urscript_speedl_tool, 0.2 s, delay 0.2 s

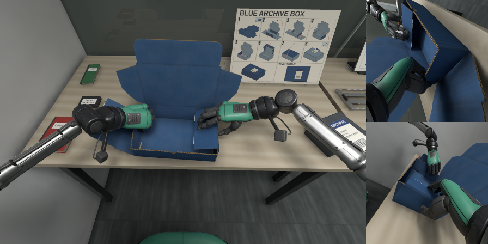R 108 471 332, -35 94 5, -93 -35 13, 61, tips 15 27 123, 20 103 125, 4 103 124, -13 103 121, -27 95 107. L -141 480 386, -9 72 68, -100 -9 -4, 0, tips 14 -37 123, 21 -49 125, 4 -50 124, -12 -49 121, -28 -49 110. Base. Head 0 45. Camera 1292, 0 79 62, 100 0 0

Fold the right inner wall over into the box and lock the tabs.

speedl(in_tool([0.074, 0.002, -0.012, -0.01, -0.18, 0.41]), a=5) # right
rq_move(41) # right
set_thumb([0.000, -0.071, 0.003]) # right
set_index([0.005, 0.005, -0.004]) # right
set_middle([0.000, -0.017, 0.003]) # right
set_ring([0.000, -0.013, 0.000]) # right
set_little([0.000, 0.000, 0.000]) # right
speedl(in_tool([0.000, 0.000, 0.000, 0.00, 0.00, 0.00]), a=5) # left
rq_move(255) # left
set_thumb([0.000, 0.000, 0.000]) # left
set_index([0.000, 0.000, 0.000]) # left
set_middle([0.000, 0.000, 0.000]) # left
set_ring([0.000, 0.000, 0.000]) # left
set_little([0.000, 0.000, 0.000]) # left
set_base([0.000, 0.000, 0.00])
set_head([0.00, 0.00])
